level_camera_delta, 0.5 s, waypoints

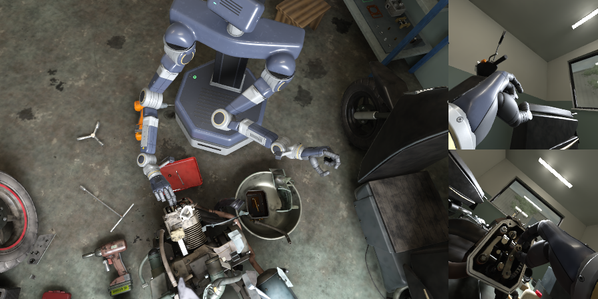R -84 1297 254, 40 43 -81, 29 -89 -34, 14, tips 14 32 124, 24 62 125, 7 60 125, -10 42 57, -22 41 52. L 511 964 315, 57 -4 -82, -40 86 -32, 12, tips 18 -28 106, 17 -66 108, 6 -43 74, -10 -40 66, -22 -39 60. Base. Camera 1641, 10 92 37, 99 -11 0

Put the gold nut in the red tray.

R502501499531536434502t501499500i500500500m500502500r500498507l501498506 L500500500500500500501t500500500i500500500m500499499r500500500l500500500 B500500500
